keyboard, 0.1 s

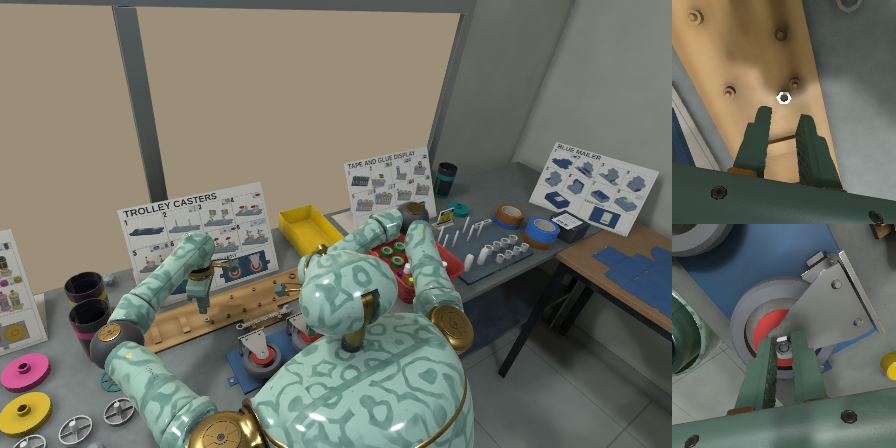R 20 849 706, 0 100 0, -20 0 98, 14. L -277 854 764, 0 100 0, 6 0 -100, 22. Base. Camera 926, 6 58 81, 99 -10 0

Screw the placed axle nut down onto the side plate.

R> f1 e13 x6
